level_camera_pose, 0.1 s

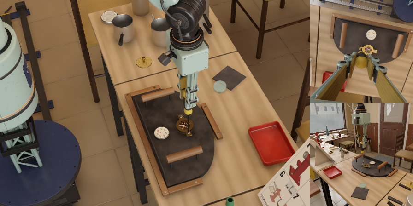R 24 1193 1024, 0 100 0, -36 0 93, 31. Camera 1411, -5 76 64, 100 6 0
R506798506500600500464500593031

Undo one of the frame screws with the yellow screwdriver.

R506798506500600500468500595020
